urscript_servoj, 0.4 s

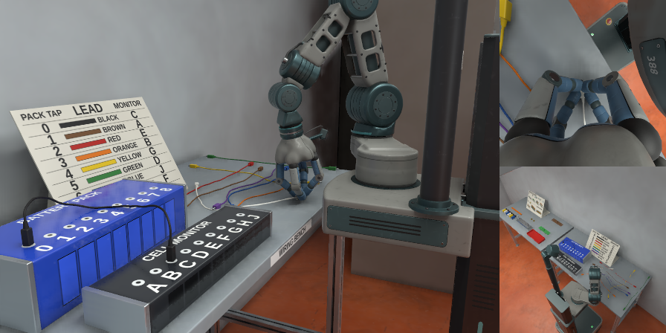R joints 66 -109 8 142 3 43 -59, 275 -32 22, -14 -17 -98, -18 97 -15, 9, tips 0 -11 151, 8 0 150, 0 17 154, -17 0 155. Torso joints 591. Base. Camera -119 1043 360, 45 -87 -23, -89 -46 -1
servoj([1.1500, -1.8953, 0.1422, 2.4761, 0.0455, 0.7435, -1.0241])
rq_move(240)
set_thumb([0.000, -0.011, 0.151])
set_index([0.008, 0.000, 0.150])
set_middle([0.000, 0.017, 0.154])
set_ring([-0.017, 0.000, 0.155])
set_torso([0.591])
set_base([0.000, 0.000, 0.0000])

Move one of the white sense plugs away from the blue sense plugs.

servoj([1.2330, -1.9598, 0.1231, 2.4281, 0.0541, 0.8101, -1.0505])
rq_move(190)
set_thumb([0.000, -0.033, 0.158])
set_index([0.033, 0.000, 0.158])
set_middle([0.000, 0.036, 0.157])
set_ring([-0.036, 0.000, 0.158])
set_base([0.000, 0.000, 0.0002])
